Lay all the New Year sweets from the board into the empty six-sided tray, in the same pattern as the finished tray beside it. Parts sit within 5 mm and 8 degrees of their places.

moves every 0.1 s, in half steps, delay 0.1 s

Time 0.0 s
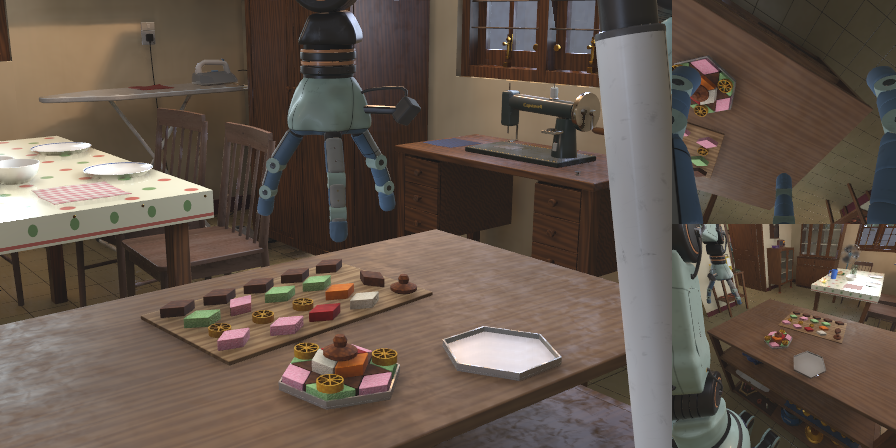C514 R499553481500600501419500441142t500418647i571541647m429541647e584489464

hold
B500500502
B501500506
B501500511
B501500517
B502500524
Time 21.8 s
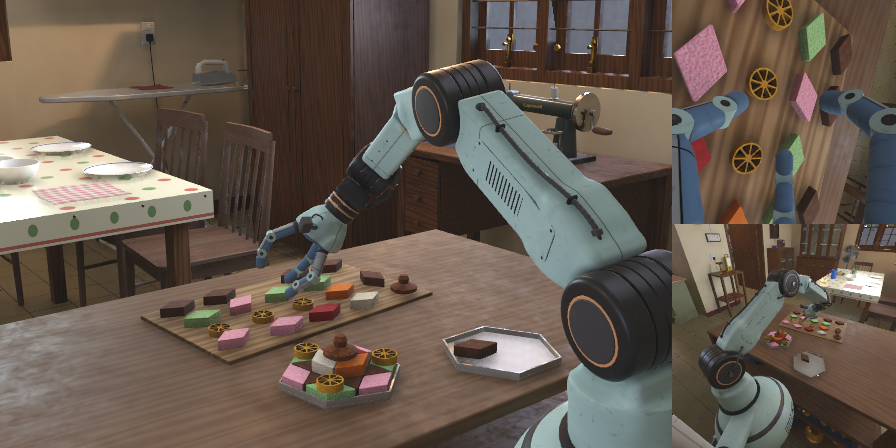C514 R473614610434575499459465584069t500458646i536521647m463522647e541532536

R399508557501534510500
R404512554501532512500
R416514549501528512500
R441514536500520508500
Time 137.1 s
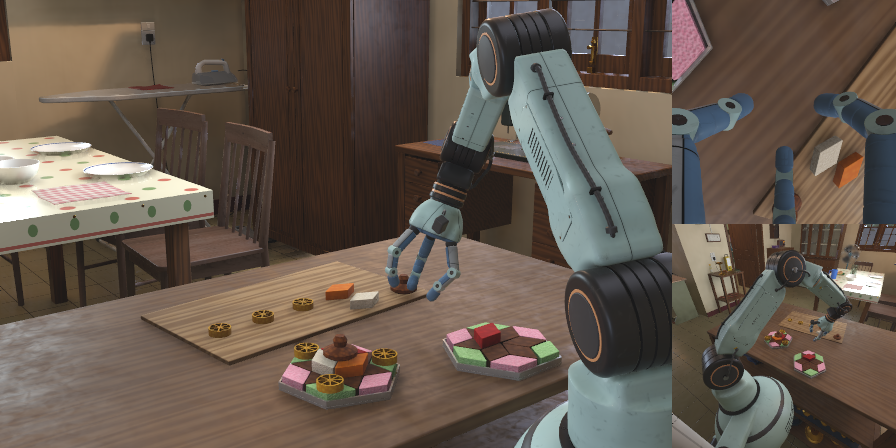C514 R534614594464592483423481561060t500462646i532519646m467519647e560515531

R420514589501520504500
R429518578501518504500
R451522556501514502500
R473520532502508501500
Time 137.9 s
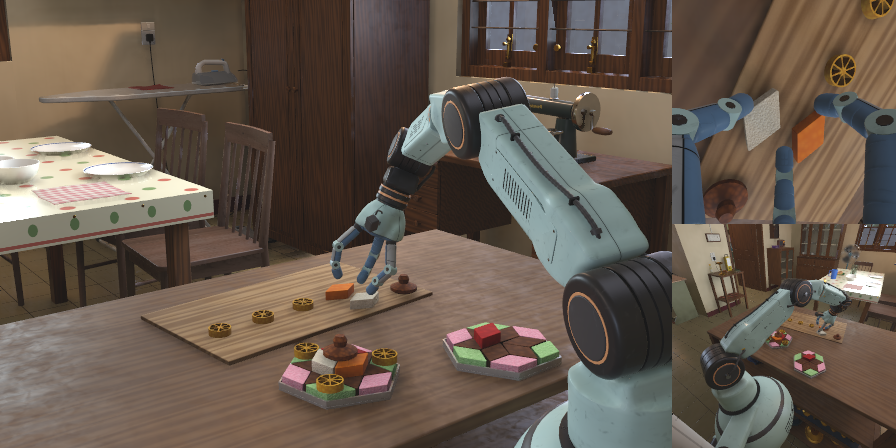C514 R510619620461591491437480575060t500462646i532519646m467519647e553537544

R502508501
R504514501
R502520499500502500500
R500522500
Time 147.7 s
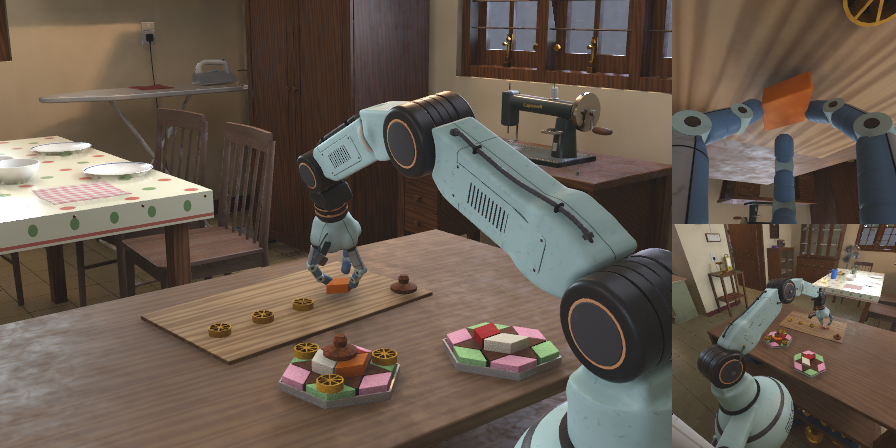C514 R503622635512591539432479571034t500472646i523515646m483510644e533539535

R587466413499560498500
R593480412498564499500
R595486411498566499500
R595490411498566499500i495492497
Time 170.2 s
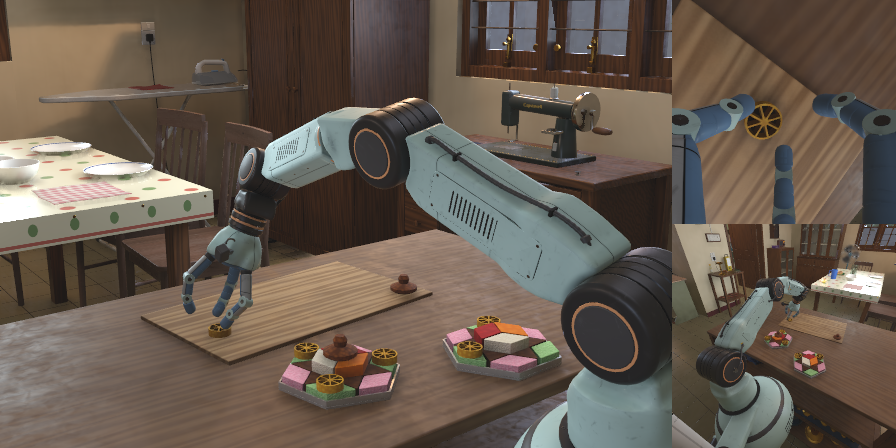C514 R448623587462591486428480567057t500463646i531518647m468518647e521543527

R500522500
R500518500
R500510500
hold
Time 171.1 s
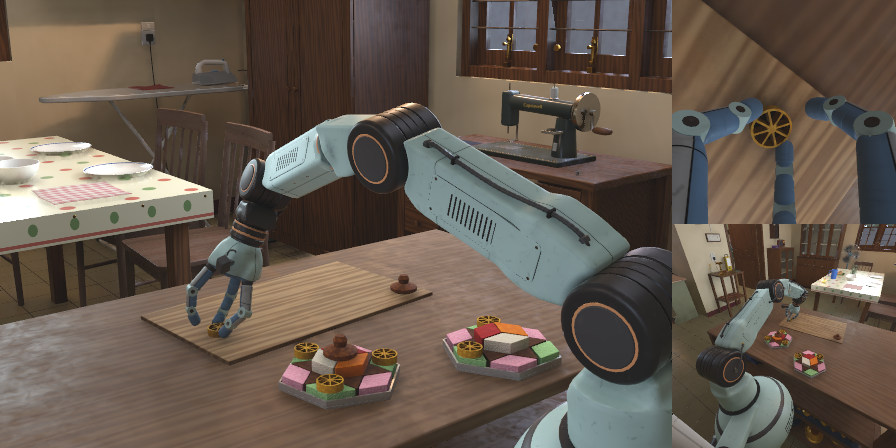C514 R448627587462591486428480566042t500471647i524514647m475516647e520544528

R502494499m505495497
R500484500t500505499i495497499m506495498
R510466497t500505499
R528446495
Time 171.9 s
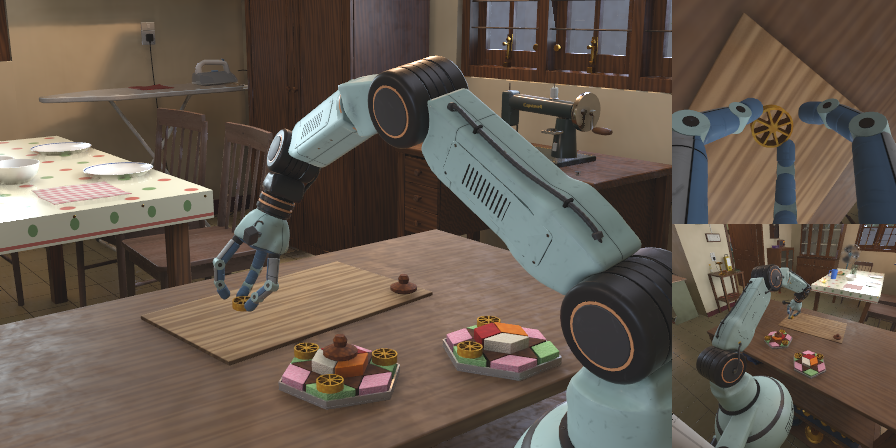C514 R463614584461591487429479567038t500471647i520511645m477516646e527528523

R617482474499502498500
R617488474499502498500
R619490473499502498500
R619492473499502498500
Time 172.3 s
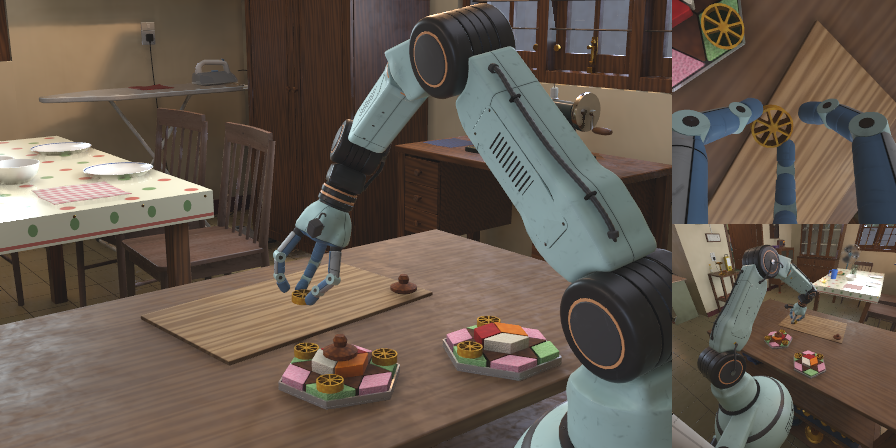C514 R488610578460591488430478569038t500471647i520511645m477516646e539512515

R620494475499502498500
R620496475
R618498476499502498500i499500500m503494499
R618500476
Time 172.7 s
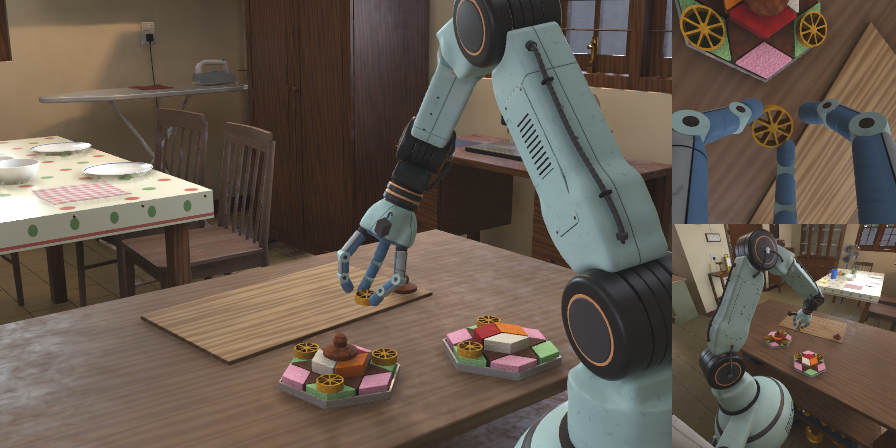C514 R514608572460591489432478570038t500471647i520511645m477516646e552503510

R620500475498502499500
R620502475498502499500
R620506475499502498500
R620508475499502498500
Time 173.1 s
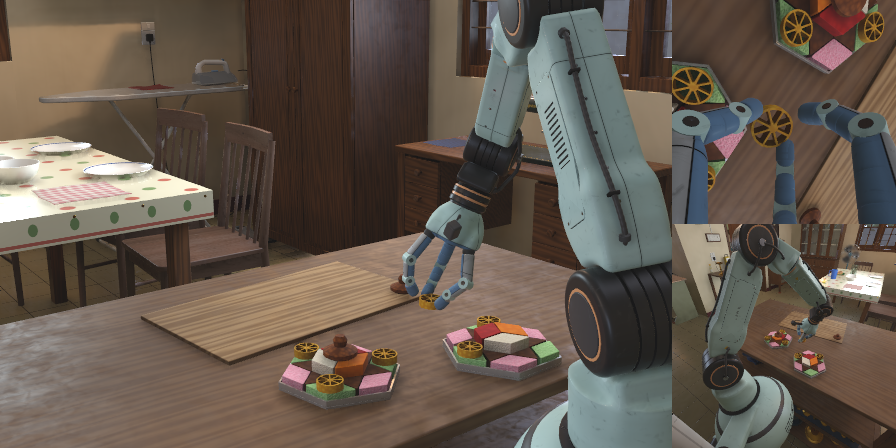C514 R539609566460591490433479571037t500471647i519511645m476515647e563497506

R618510476499502498500
R618514478499502498500
R614518479499502498500
R604524479
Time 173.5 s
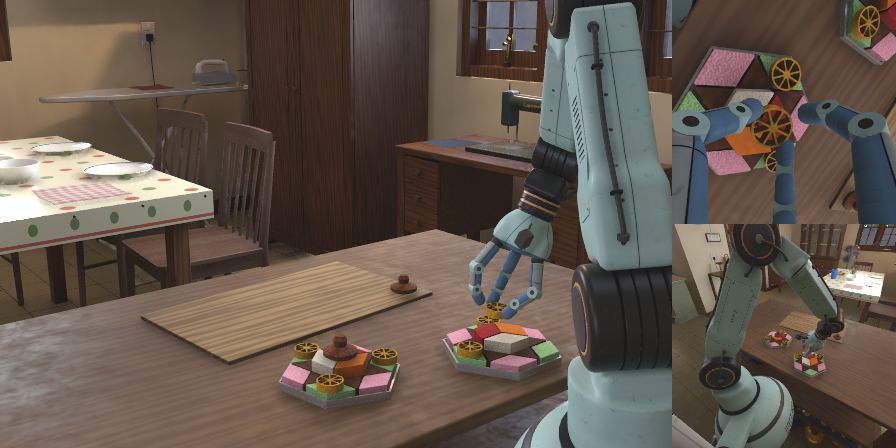C514 R562611562460591491434478572037t500471647i519511645m476515647e575495505

R580528483499502496500
R549528491
R524520496
hold
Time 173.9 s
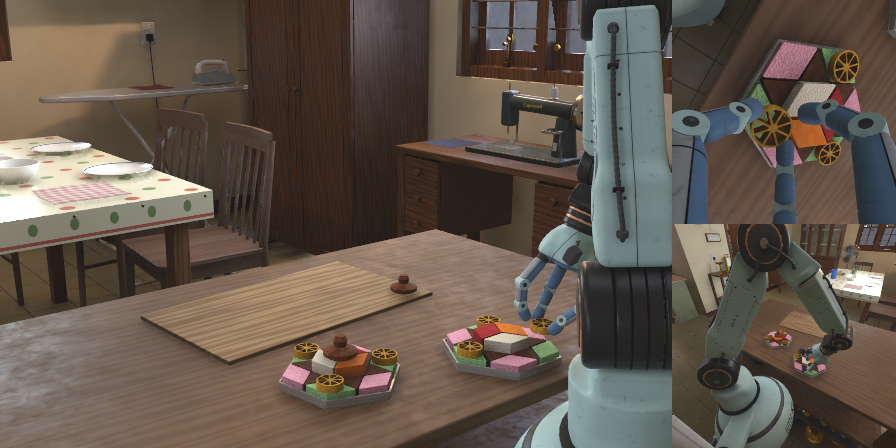C514 R579617558460591491435479573037t500471647i519511645m476515647e585496507

R502502501
R501500502500500500500
hold
R500506500500502500500
R502512499501508498500
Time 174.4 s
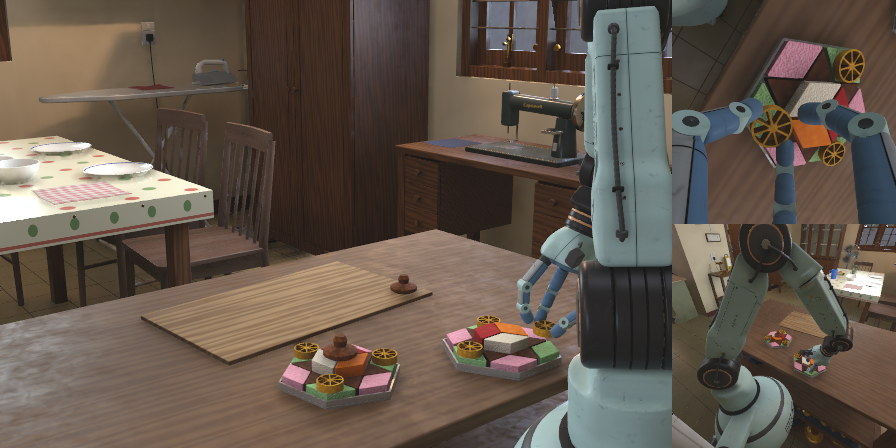C514 R580617558461591491435480573037t500471647i519511645m476515647e585496508

R502518499501510496500
R501522498
R499524498
R500522500
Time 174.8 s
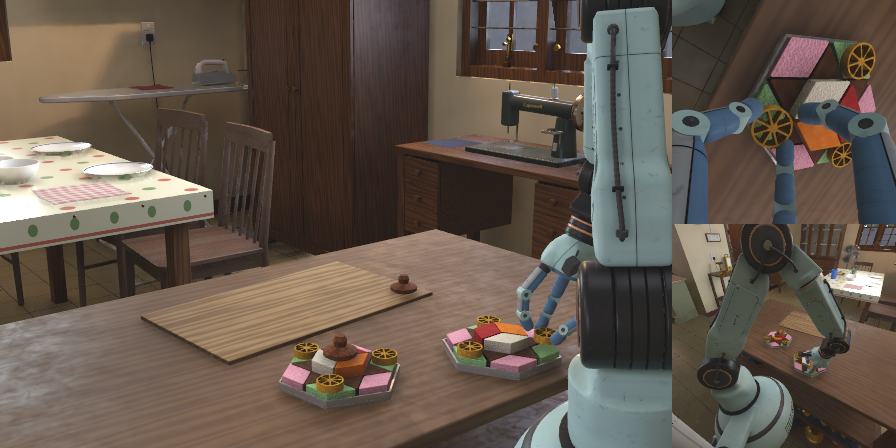C514 R580621558462592493438480576037t500471647i519511645m476515647e585497509

R500514500
R500508500
hold
hold
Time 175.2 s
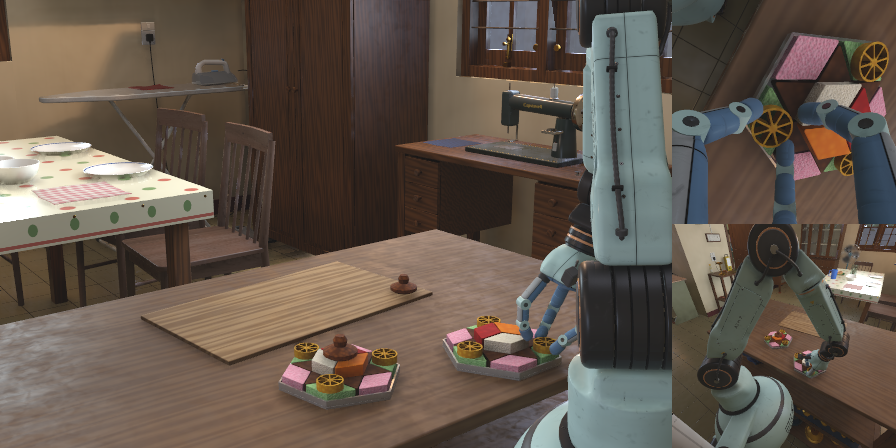C514 R580624558462592493438480576037t500471646i519511645m476515647e586498511

R500498500t500503499m503496499
Rt500501500m501499500
R500498500t500499500i501501500m499501500
R498498501t500497500i503502500m497501500
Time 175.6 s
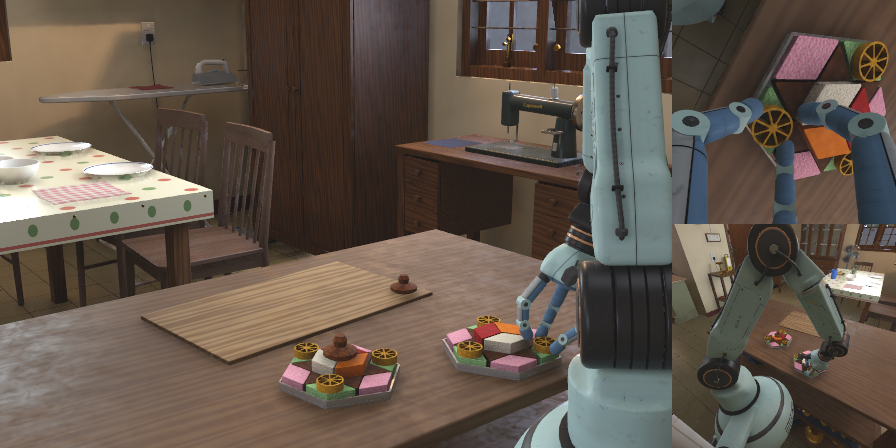C514 R580624558462592493438480576038t500471646i519511645m476515647e586498511

R498494501t500495500i505503500m495502500
R498488501t500493500i509505501m494502500
R497476503t500496500i509504501
R491468513502498499500i507503501
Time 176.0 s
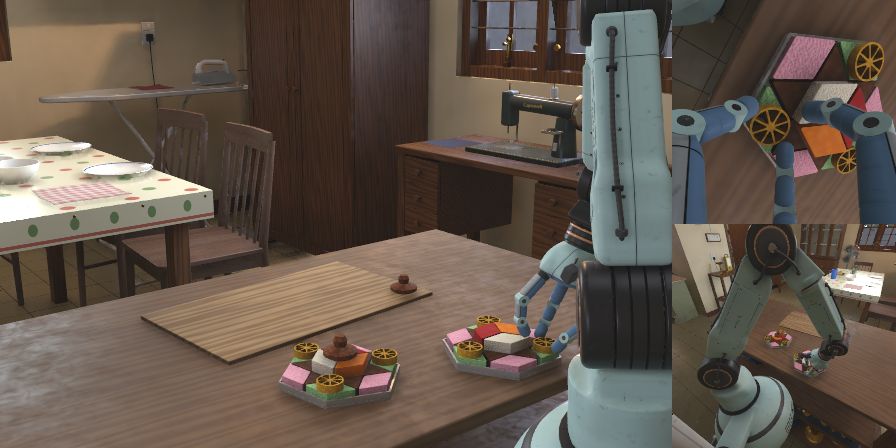C514 R580623558462592493438480576045t500467647i522513645m473517647e585498510

R471468549511494495500i504502501
R450474585520490491500
R440482602524488490500m500499499
R440490604524488488500
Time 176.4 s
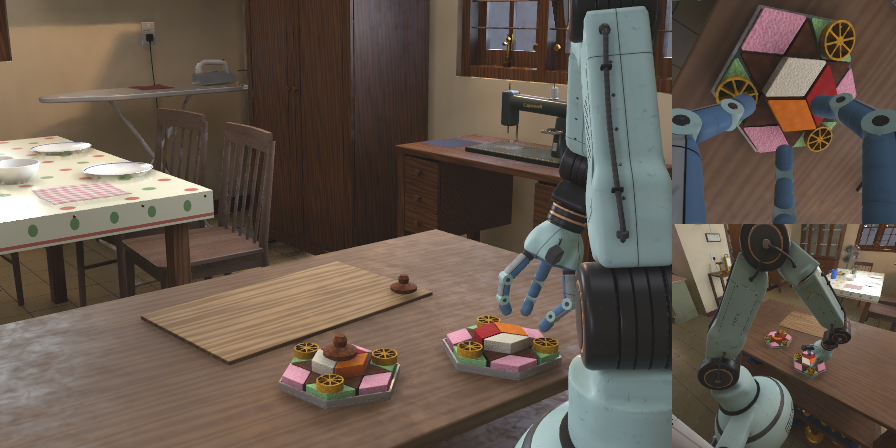C514 R574616568466594499434477572056t500464647i530517646m469518647e580497509

R439494607524488488500
R439496607524488488500
R439498607523488486500
R439500607525488485500
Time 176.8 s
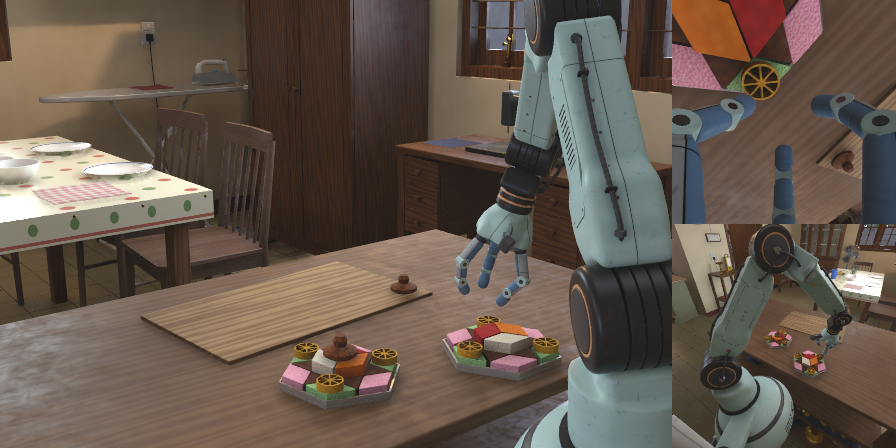C514 R561614591474596511425473561055t500464647i530517647m469517646e571501515

R439502607525488485500
R439502607523488484500
R439506607522488482500
R439508609522488482500
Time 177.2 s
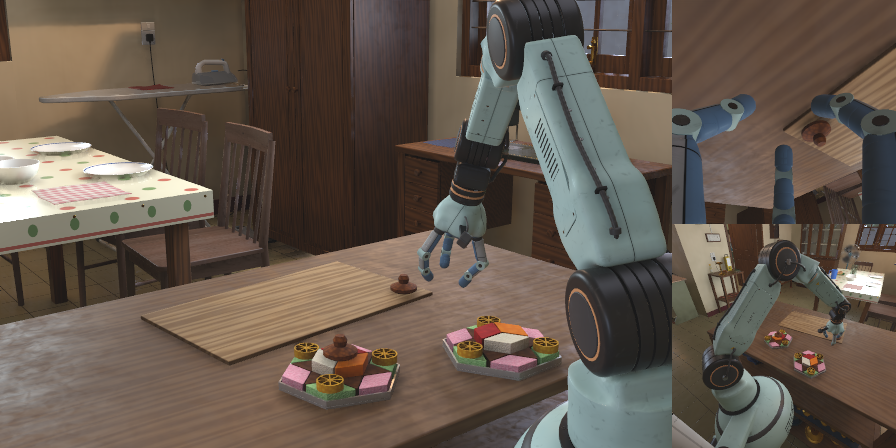C514 R548614615484595525417473549055t500464647i530517647m469517646e562509525

R443510599521490484500
R450514587517492485500
R467516562512494491500
R482514536509496494500
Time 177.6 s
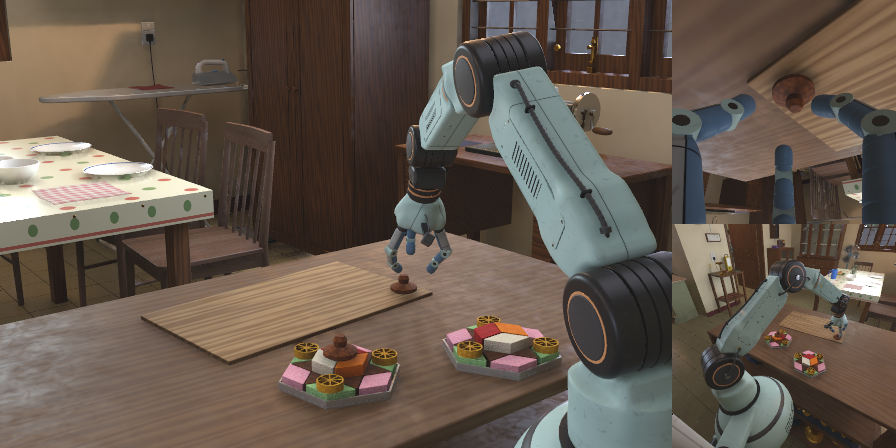C514 R536616636494593537410479539055t500464647i530517647m469517646e554523535

R494508516
hold
hold
hold
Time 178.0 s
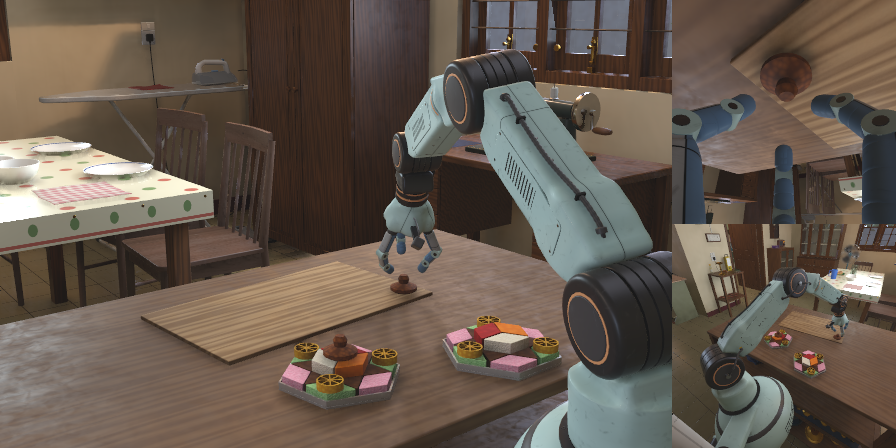C514 R533617641496591540409480537055t500464647i530517647m469517646e552527538

R499508498t500505500i496498500m504498500
R497516497
R497522497t500505500i496497500
R499524498t500504500i497498500m504498500
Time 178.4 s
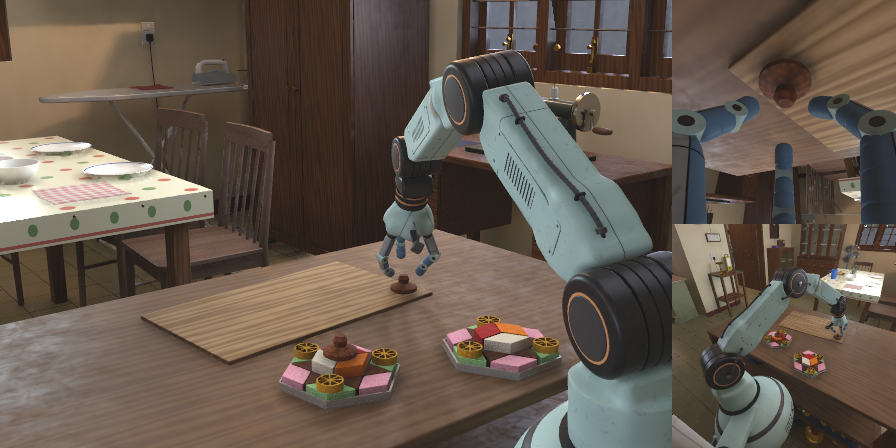C514 R533620641496591540409480536048t500468647i527516647m472516646e552527538

R500522500t500502499i497498499
R500518500t500505499i494497498m505497499
Rt500502500i498499500m501500500
R500502500t500504499i495498499m504498499
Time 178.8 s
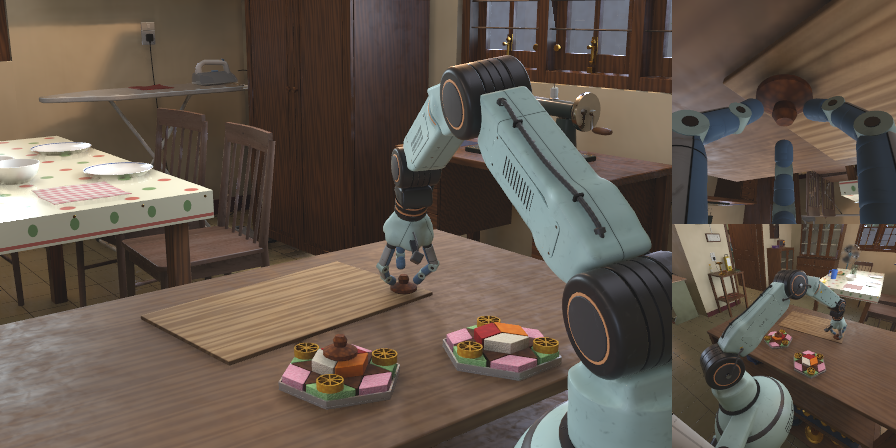C514 R533624641496591540409480536039t500472646i523513645m476514646e551529539

Rt500499501i502501501m499501501
hold
Rt500504501i497498501m503498501
Rt500512500i491495500m510494500
Rt500512500i490494500
Rt500502499i498498499m503498499
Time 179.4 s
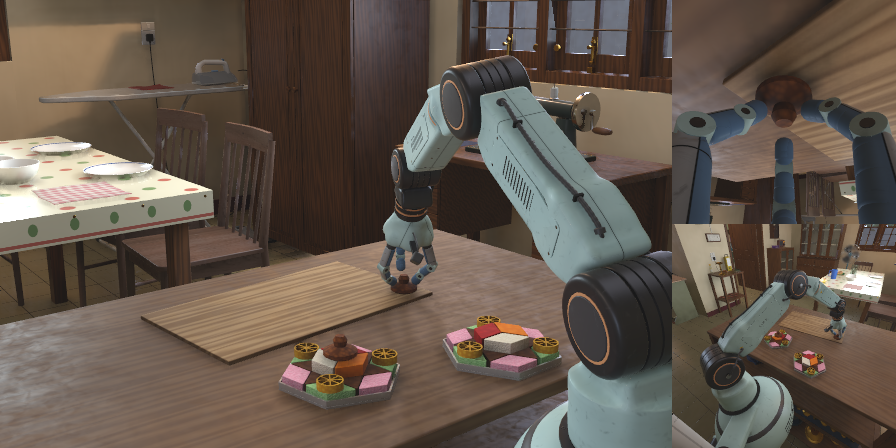C514 R533624641496591540409480536032t500477647i520512647m479512647e551529539

R500500500t500502498i497497498m503498498
R500490500
R503472495t500506499i495496499m504498499
R518446464502506499500i495496499
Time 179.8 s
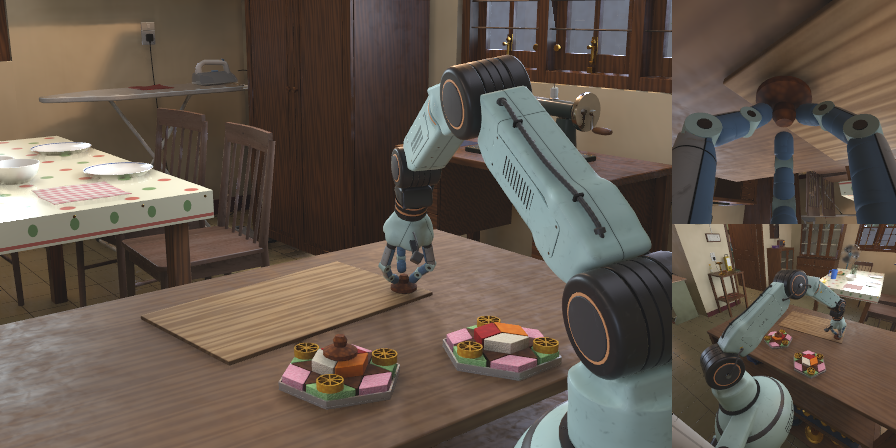C514 R533623641496591540409480536022t500480646i517511646m485509645e551529539

R533430427500514500500
R542438400500520500500i496495498
R549460388499522498500
R552474383498524499500
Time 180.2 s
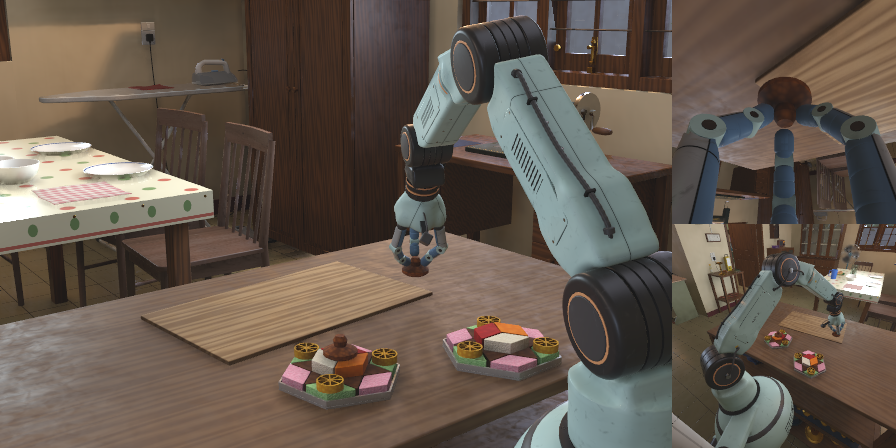C514 R538612630498591541412479542019t500482647i516511647m488507645e554514526

R552482381498524501500
R554488381498526501500
R553494379498526499500
R555498378498524499500
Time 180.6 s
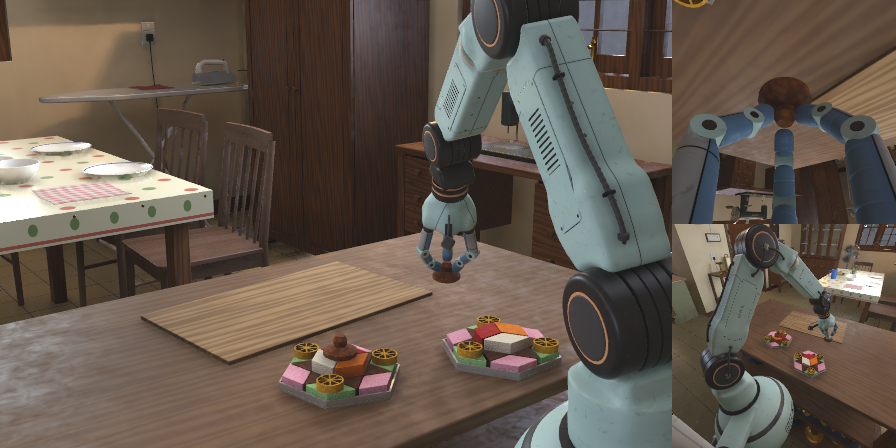C514 R551606602506591541422478559018t500482647i516511647m488507645e557499506

R554502381498524499500
R551510387498524499500
R543516404498520499500
R530518432498514501500
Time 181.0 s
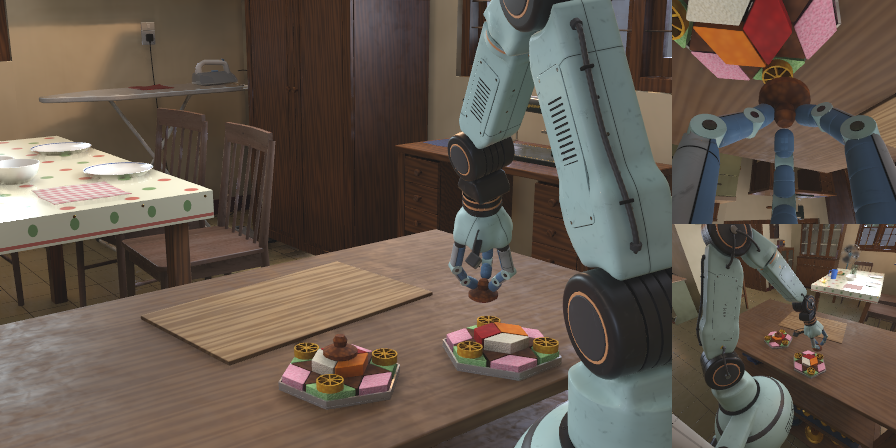C514 R562607577513591540433479571018t500482647i515511647m488507645e561491488

R519518460498510501500
R508512483
hold
R500500500498500499500
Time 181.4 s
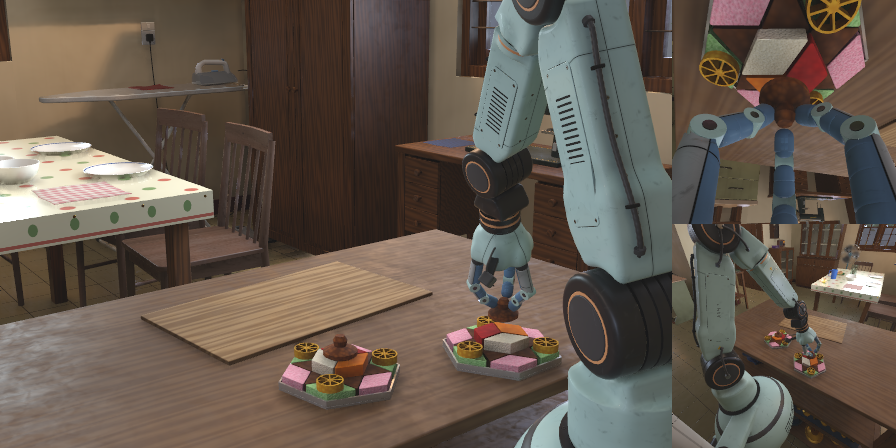C514 R567610566516591538439479576018t500482647i515510647m488507645e562490483

hold
hold
R498506501
R496514499
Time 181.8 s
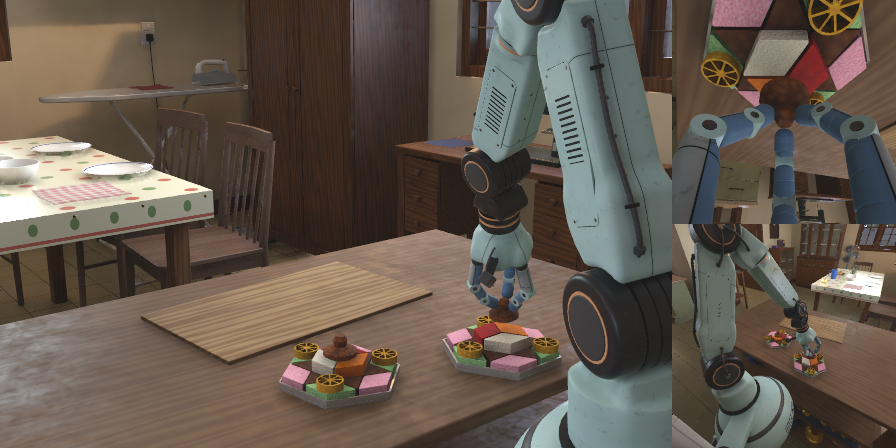C514 R567610566516591537439480577018t500482647i515510647m488507645e562490484

R496518501
R498520501i497494498
R500518500
R499516498
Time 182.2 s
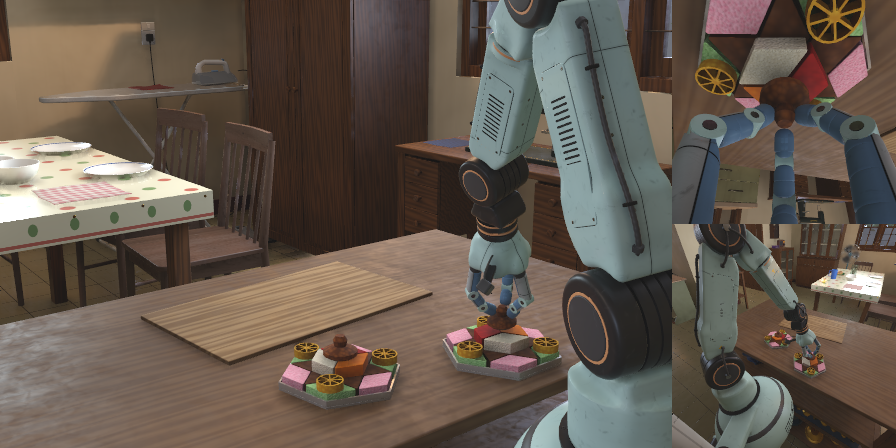C514 R566613566516591537439480577017t500482647i515510647m488507645e561491487

R499510498
hold
hold
R501500502t500502499i499498499
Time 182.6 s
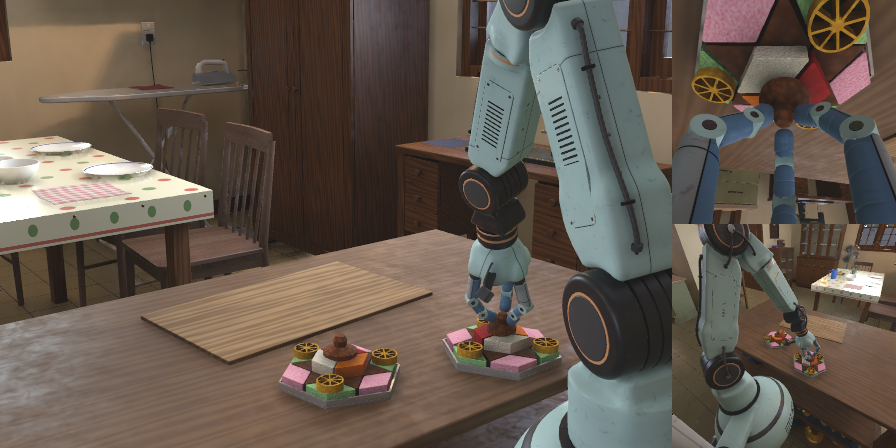C514 R566616566516591537439480576017t500482647i515509646m488507645e560491488

R501498502t500501500i500499500
Rt500498500i502501500m498501500
R501496502t500495500i504502500m496502500
R501494502t500489500i509505500m490506501
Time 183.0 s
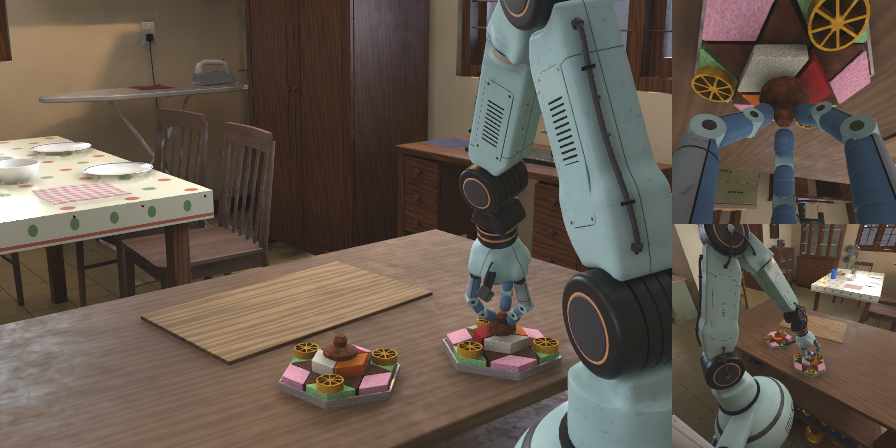C514 R566616566516592537439480576019t500481647i516510647m488507645e560491488

R501488502t500478500i519511500m479512502
R500478500t500471500i527515500m471517502
R498462499t500469499i528516500m469518501
R482436492500494500500
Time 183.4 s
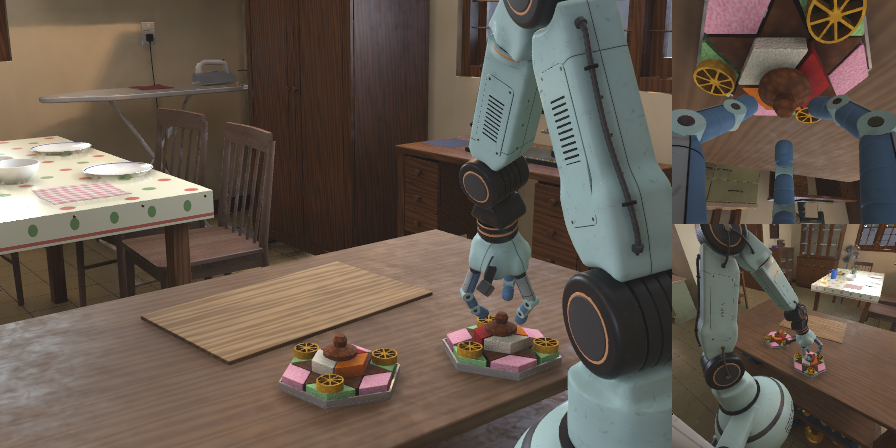C514 R566614567516591537439480576048t500466648i528516647m475515646e561491486

R461416483500488500500
R437420471498480501500
R418438463498474501500
R407456460498470501500
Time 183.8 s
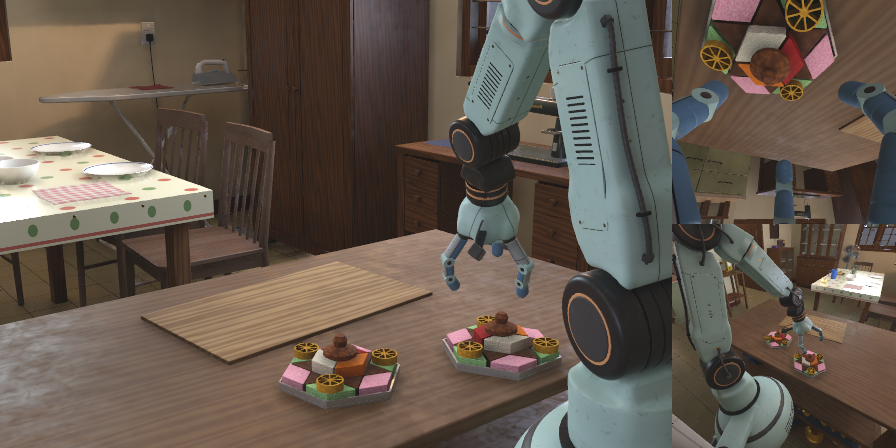C514 R558597563513591538432480571103t500440646i551530647m449530647e563488471

R402470457498468501500i501500500
R397484454498468501500
R397496454500468500500
R404508457500468500500
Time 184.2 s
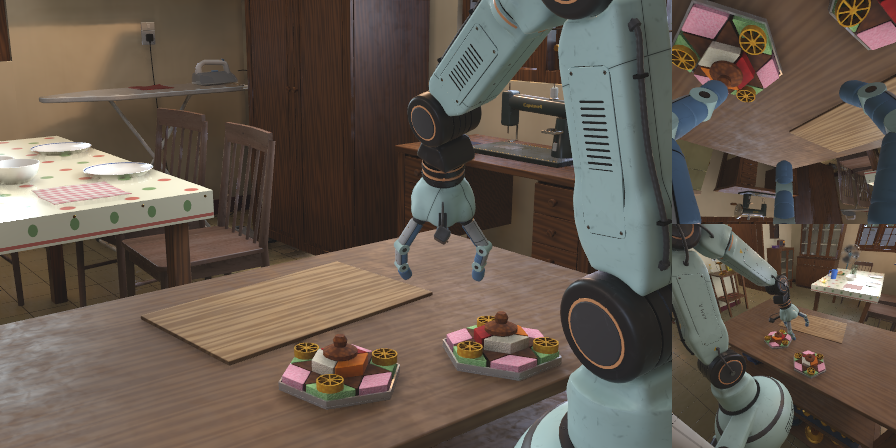C514 R540590555506592539420481556104t500440646i552530647m448530647e564488461

R416516464501474502500
R442522476501482502500
R470524487501490502500
R488516495
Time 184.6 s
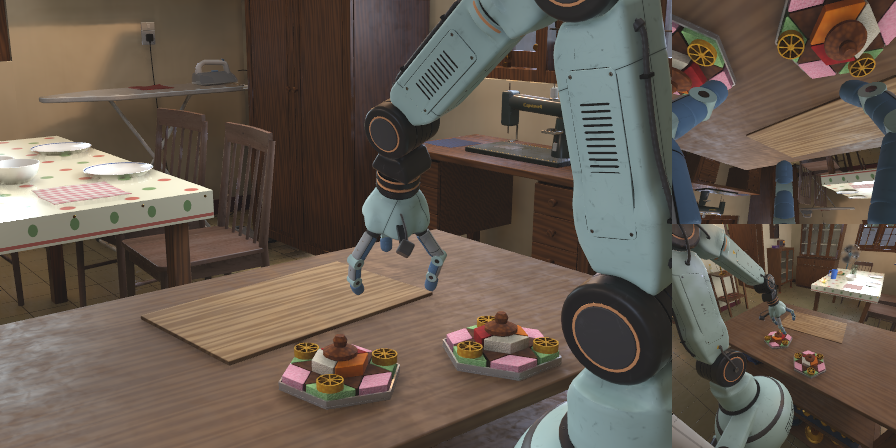C514 R519592546497591541409481538104t500440646i552530647m448530647e562488460

hold
hold
hold
hold
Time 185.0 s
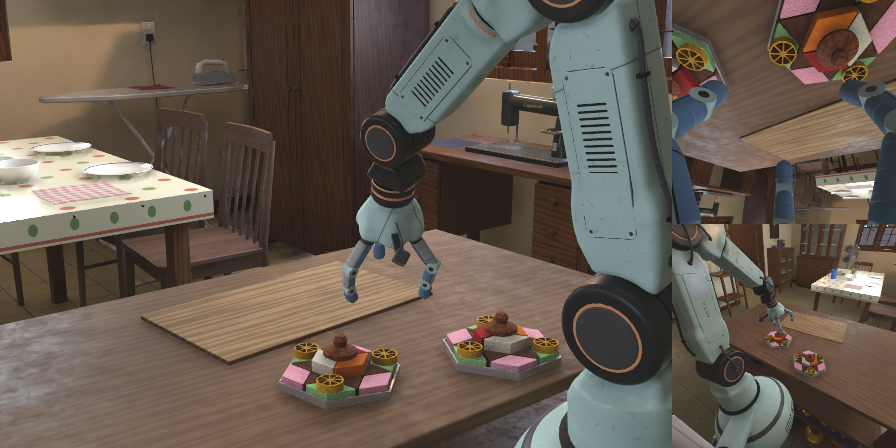C514 R518594545496591541409480536104t500440646i552530647m448530647e561488461

hold
hold
hold
hold
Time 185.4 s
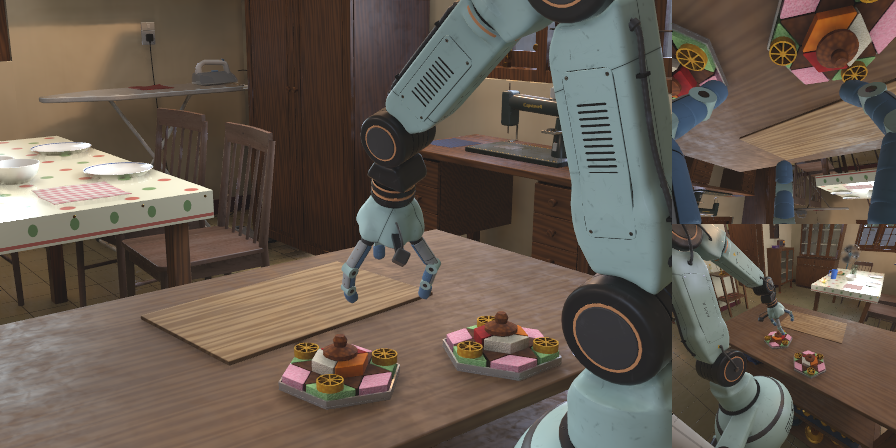C514 R518594545496591541409480536104t500440646i552530647m448530647e561488461

hold
hold
hold
hold
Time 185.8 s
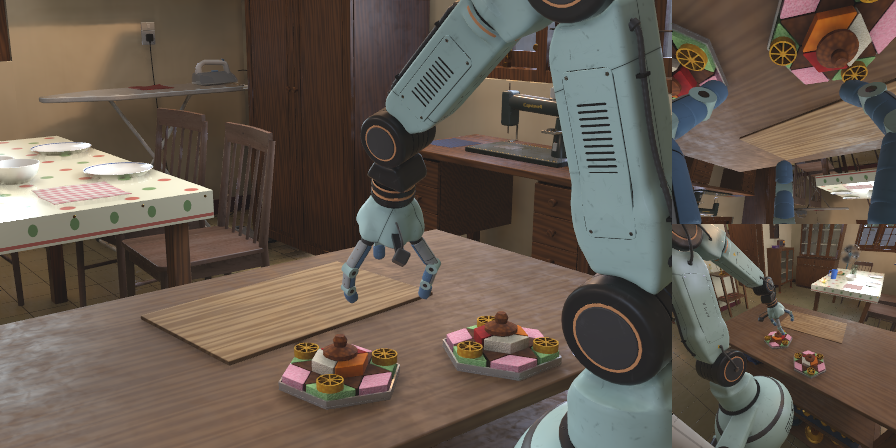C514 R518594545496591541409480536104t500440646i552530647m448530647e561488461

done
